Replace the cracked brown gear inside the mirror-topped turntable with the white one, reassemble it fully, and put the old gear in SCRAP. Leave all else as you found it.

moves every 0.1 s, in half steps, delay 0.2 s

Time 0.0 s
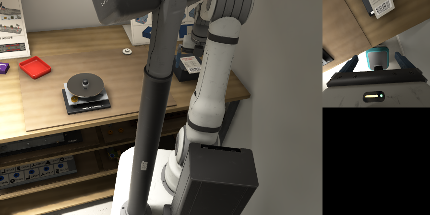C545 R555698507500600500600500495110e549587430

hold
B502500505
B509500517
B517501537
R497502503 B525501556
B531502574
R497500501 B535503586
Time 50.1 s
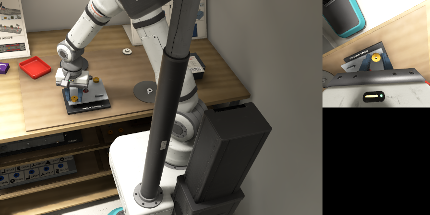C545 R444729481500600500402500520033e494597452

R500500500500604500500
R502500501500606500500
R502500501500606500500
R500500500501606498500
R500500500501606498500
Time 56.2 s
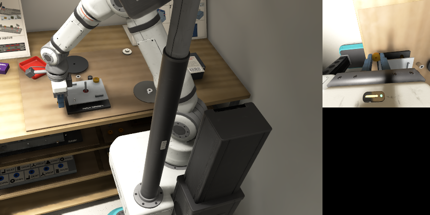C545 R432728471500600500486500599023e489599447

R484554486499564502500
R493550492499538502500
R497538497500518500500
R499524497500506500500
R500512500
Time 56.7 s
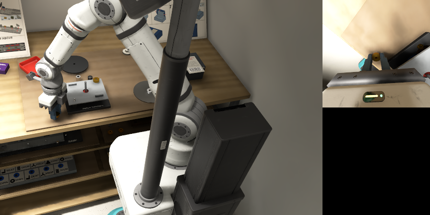C545 R428741468500600500535500594023e479606448

hold
R502502501
hold
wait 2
R502500501501500498516
hold
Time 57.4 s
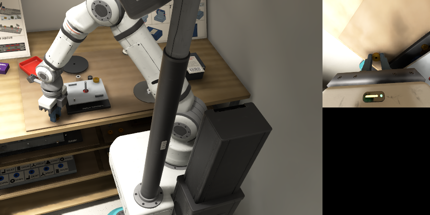C545 R428742468499600500535500594023e478607449

R500500500500500500500
hold
hold
hold
hold
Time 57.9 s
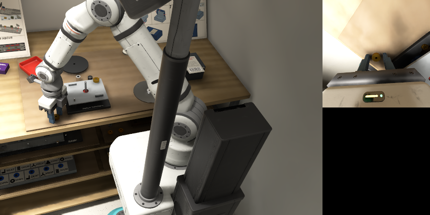C545 R428742468500600500536500593039e478607449

hold
R500480500
R502460501500502500500
R505438504500510500500
R509426513500524500500
R520424529500550500500
R529430542500574500500
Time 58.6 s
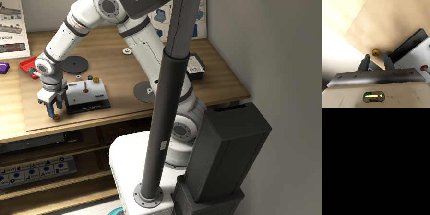C545 R429732469500600500541500591039e483603447

R534446546500586500500
R536460547500590500500
R537472550501590498500
R536480551501590498500
R535484549500590500500
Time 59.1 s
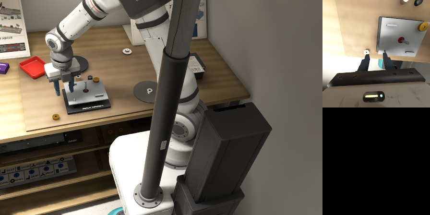C545 R439716481500600500594500534039e498594448

R535488549500592500500
R535492549500592500500
R535496549500590500500
R536500547501590498500
R536504547501590498500
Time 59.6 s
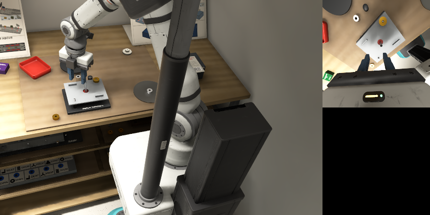C545 R448713495500600500588500452039e504593453

R535508549500590500500
R537512550500590500500
R536520547501588498500
R531528543503582499500
R522534530503556499500
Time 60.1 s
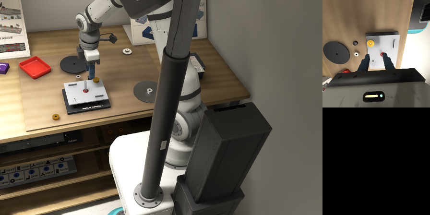C545 R458716508500600499522499403039e506595460

R511534514500528500500
R502520505
R500506500
hold
hold
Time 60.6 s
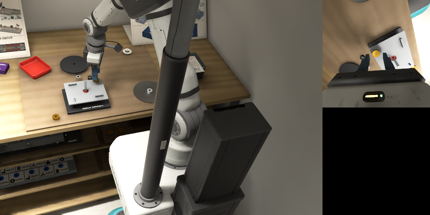C545 R461723512500600499495499400039e504597464

hold
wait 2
R500514500
R502528501
R502530501
R500524500
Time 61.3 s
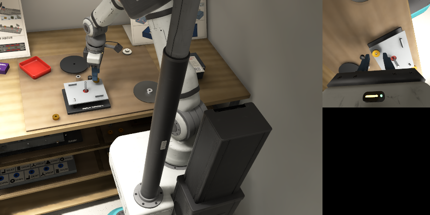C545 R461725512500600500496500400039e503598466

R500514500
hold
R500500500
R500500500500500500461
hold
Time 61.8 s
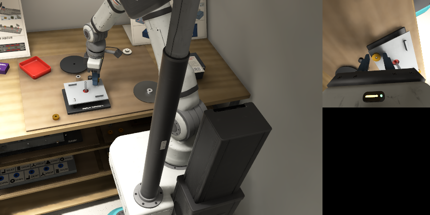C545 R461729512500600500496500400039e502600467

hold
hold
hold
hold
hold
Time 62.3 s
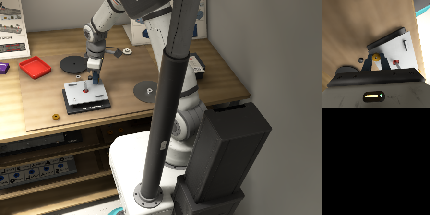C545 R461729512500600500496500400023e502600467

hold
R500498500500456500500
R500498500500410500500
R500500500500392500500
R500500500500392500500
R500500500500392500500
R500500500499392502500
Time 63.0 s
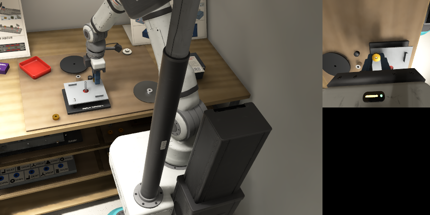C545 R461729512501600500546500411023e501600467

R500500500499392502500
R500500500500392500500
R500500500500390500500
R500500500500390500500
R500500500500392500500
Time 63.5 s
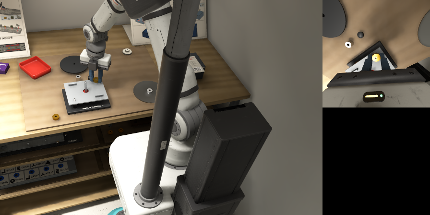C545 R461729512500600500600500501023e502600467

R500500500500392500500
R500500500500390500500
R500500500500390500500
R500500500498392499500
R500500500498392499500
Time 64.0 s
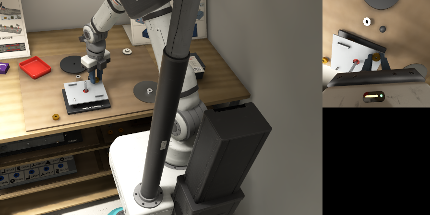C545 R461729512500600501551499586023e502600467

R500500500500392500500
R500500500499392502500
R500500500497392501500
R500500500500390500500
R500500500500390500500
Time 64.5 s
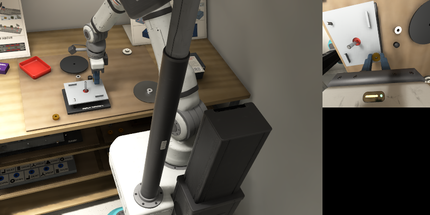C545 R461729512500600500464500593023e502600467

R500500500500392500500
R500500500500392500500
R500500500500390500500
R500500500500390500500
R500500500500400500510
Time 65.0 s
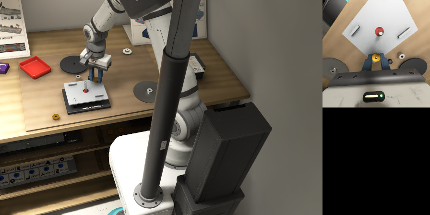C545 R461729512500600500400500509023e502600467

R500500500500436500500
hold
hold
R500500500500508500500
R500500500500544500500
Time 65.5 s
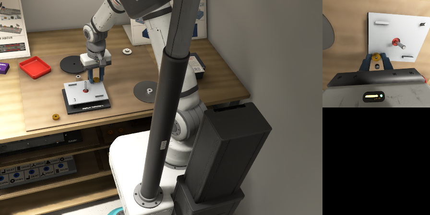C545 R461729512500600500412500452033e502600467

R500500500500582500500
R500500500500602500500
R500500500500606500500
R500500500500606500500
R500500500500606500500
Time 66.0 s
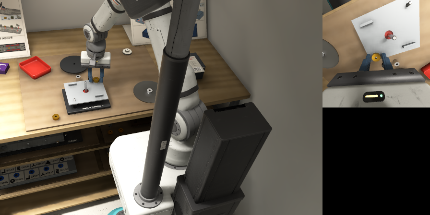C545 R461729512500600500401500511033e502600467

R500498500500604500500
R500498500500604500500
R500500500500606500500
R500500500500606500500
R501500498500606500500
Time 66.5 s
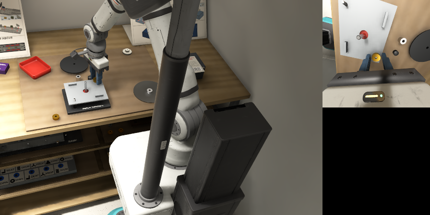C545 R461729512499600500454500589033e502600467

R501500498500606500500
R500500500498604499500
R500500500498604499500
R500500500501606498500
R500498500501606498500
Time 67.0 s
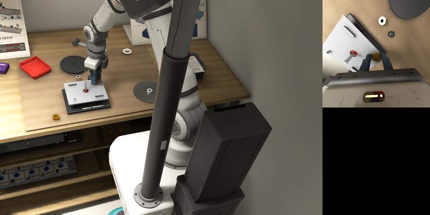C545 R461729512500600500548500588033e502600467

R500498500500606500500
R502500501500606500500
R500500500500606500500
R500500500500604500500
R500500500502604501500
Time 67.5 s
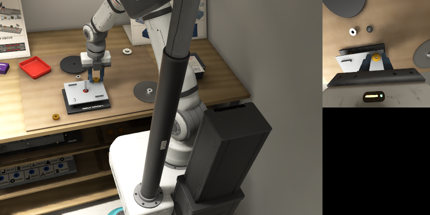C545 R461729512500600500600500508033e502600467

R500500500500606500500
R500498500500606500500
R500496500500598500467
R501496498500562500500
hold
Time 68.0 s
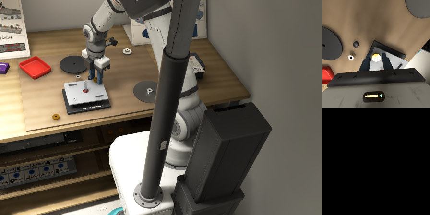C545 R461729512500600500563500422033e502600467

R500500500
R500500500500500500500
hold
hold
R500500500500456500500
R500500500500412500500
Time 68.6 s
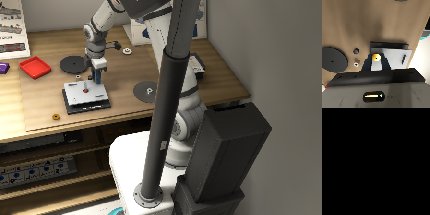C545 R461729512500600500548500412025e502600467

R500500500500396500500
R500500500500396500500
R500500500500394500500
R500500500500394500500
R500500500500394500500
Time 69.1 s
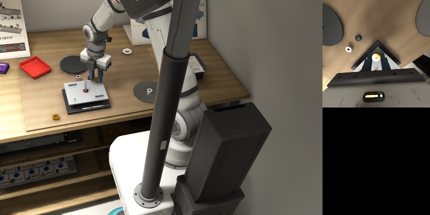C545 R461729512500600500599500483025e502600467

R500500500500394500500
R500500500500394500500
R500500500500396500500
R500500500500396500500
R500500500500394500500
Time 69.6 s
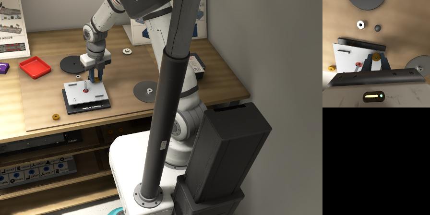C545 R461729512500600501569499572025e502600467

R500500500498394499500
R500500500498394499500
R500500500499394502500
R500500500499394502500
R500500500500394500500
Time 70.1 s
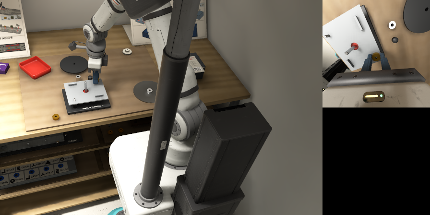C545 R461728512500600500478500598025e502599467

R500500500500394500500
R500500500500396500500
R500500500500396500500
R500502500500394500500
R500502500500394500500
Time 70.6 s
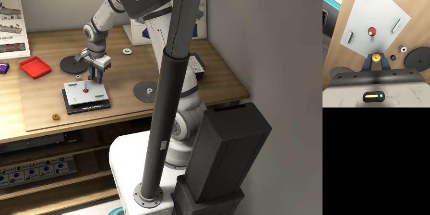C545 R461728512500600500407500537024e502600467

R500502500500394500500
R500502500500402500510
R500502500500438500509
R500502500500476500500
hold
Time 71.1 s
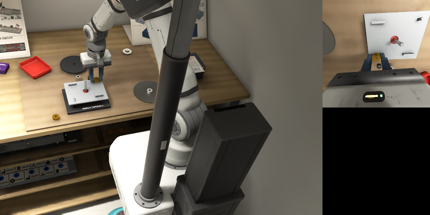C545 R461729512500600500411500454034e502600467

R500498500500508500500
R500498500500546500500
R500500500500584500500
R500500500500602500500
R500500500500604500500
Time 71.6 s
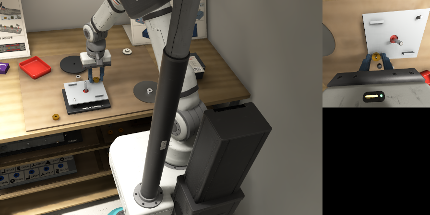C545 R461729512500600500402500482033e502600467

R500500500500604500500
R500500500500606500500
R500498500501606498500
R500498500501606498500
R500500500500606500500
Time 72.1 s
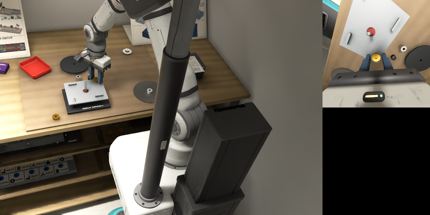C545 R461729512500600500430500572033e502600467

R500500500500606500500
R500500500500604500500
R500500500500604500500
R501500498500606500500
R501500498500606500500
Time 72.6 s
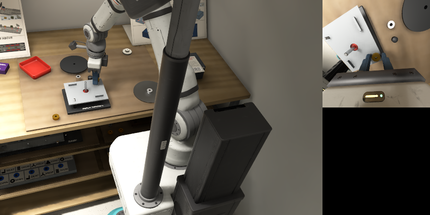C545 R461729512500600500520500598033e502600467

R500498500500606500500
R500498500500606500500
R500500500500604500500
R500500500500604500500
R500500500500606500500
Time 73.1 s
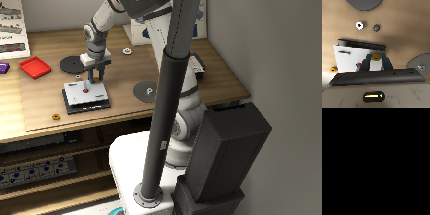C545 R461729512500600500593500537033e502600467

R500500500500606500500
R500500500500606500500
R500500500500606500500
R500500500500604500500
R500498500500598500467
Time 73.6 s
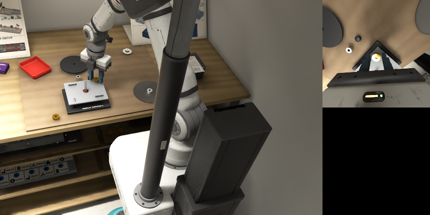C545 R461729512500600500582500443033e502600467

R500498500500562500500
R500500500500522500500
hold
R500500500500500500500
hold
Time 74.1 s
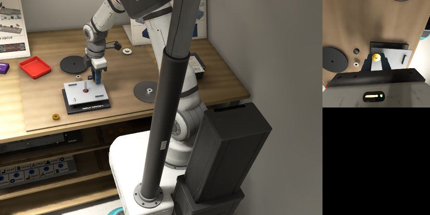C545 R461729512500600500548500412025e502600467

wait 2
R500500500500456500500
R500500500500412500500
R500500500500396500500
R500500500500396500500
R500500500500394500500
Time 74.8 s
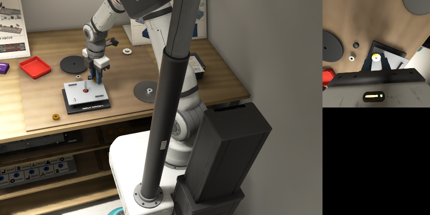C545 R461729512500600500584500446025e502600467

R500500500500394500500
R500500500500394500500
R500500500500394500500
R500500500500394500500
R500500500500396500500
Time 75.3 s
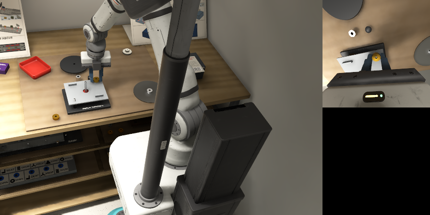C545 R461728512500600500591500541025e502599467

R500500500500396500500
R500500500500394500500
R500502500500394500500
R500502500498394499500
R500502500498394499500
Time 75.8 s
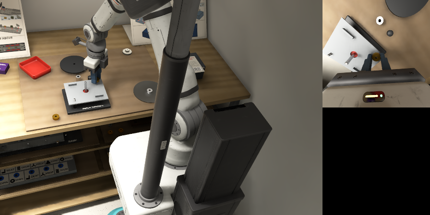C545 R461728512500600501517499598025e502599467

R500502500500394500500
R500502500500394500500
R500502500500394500500
R500502500498396499500
R500502500498396499500
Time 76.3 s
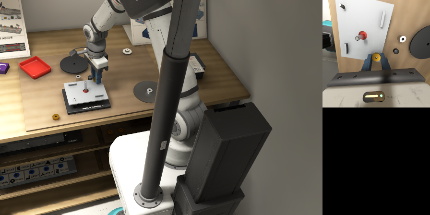C545 R461728512500600500427500569025e502599467

R500502500500394500500
R500502500500394500500
R500502500500394500500
R500502500500402500510
R500502500500438500508
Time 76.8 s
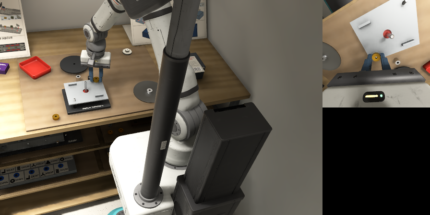C545 R461728512500600500401500488025e502600467

hold
R500500500500496500500
R500498500500506500500
R500500500500544500500
R500500500500584500500
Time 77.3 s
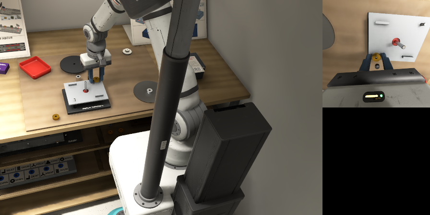C545 R461729512500600500411500454033e502600467

R500500500500602500500
R500498500500604500500
R500500500500606500500
R500500500500606500500
R500500500500606500500
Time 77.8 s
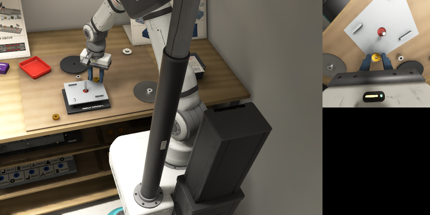C545 R461729512500600500408500539033e502600467

R500500500500606500500
R501500498500606500500
R501500498500604500500
R500498500500604500500
R500498500500606500500
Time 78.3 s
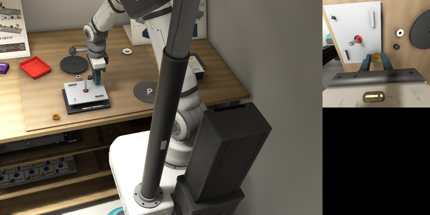C545 R461729512499600500482500598033e502600467

R500500500500606500500
R500500500500606500500
R500500500500606500500
R500500500500604500500
R500500500500604500500
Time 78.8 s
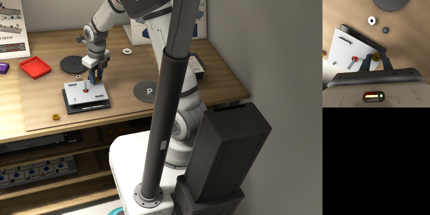C545 R461729512500600500572500570033e502599467

R500500500500606500500
R500498500500606500500
R500498500500606500500
R500500500500606500500
R500500500500604500500
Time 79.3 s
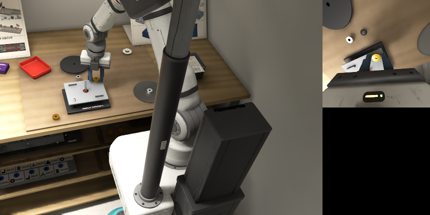C545 R461729512500600501598500479033e502600467

R500500500500604500500
R500500500500598500467
R500500500500562500500
R500500500500524500500
hold
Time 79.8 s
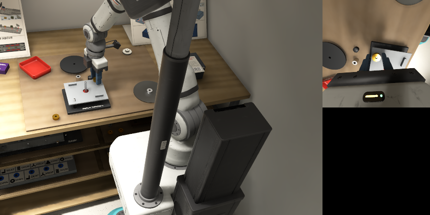C545 R461729512500600500549500413031e502600467

hold
hold
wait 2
R500500500500454500500
R500500500500410500500
R500500500500394500500
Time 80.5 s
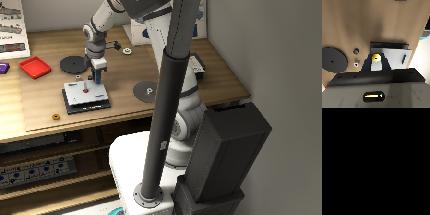C545 R461729512500600500558500419025e502600467

R500500500500392500500
R500500500500390500500
R500500500500392500500
R500500500500392500500
R500500500498392499500
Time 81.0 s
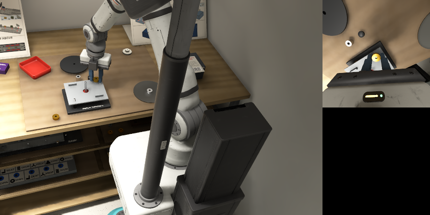C545 R461729512500600501600500505025e502600467

R500500500498392499500
R500500500499392502500
R500500500499392502500
R500500500500392500500
R500500500500392500500
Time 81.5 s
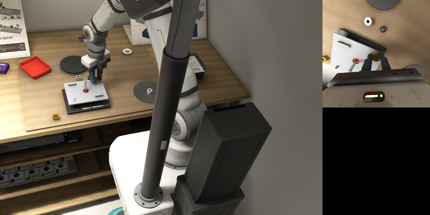C545 R461729512500600500549500587025e502600467

R500500500500392500500
R500500500500392500500
R500500500500390500500
R500496500500390500500
R500494500498392499500
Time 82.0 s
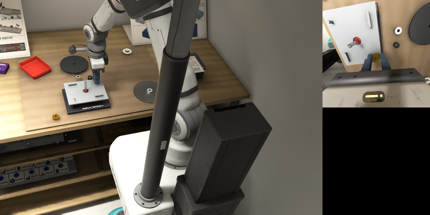C545 R461729512500600500453499588025e502599467

R500494500500392500500
R500494500500392500500
R500494500500392500500
R500494500500400500500
R500494500500436500500
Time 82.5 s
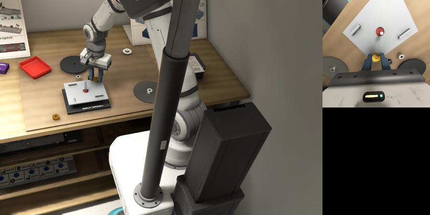C545 R461729512500600500400500507025e502600467

R500494500500476500500
hold
hold
R500496500
R500498500
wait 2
R500498500500468500500
R500498500500442500510
